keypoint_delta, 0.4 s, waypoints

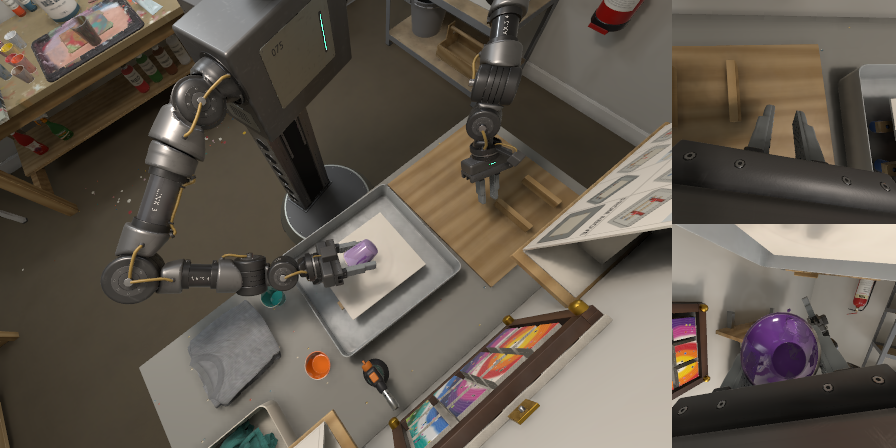R -23 730 207, 96 16 22, -27 38 89, 59. L 303 770 367, 20 82 -54, -94 0 -35, 24. Base. Camera 915, -13 92 37, 99 14 0

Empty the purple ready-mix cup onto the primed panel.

R526500514485576519451597478 L500500500 B500500500
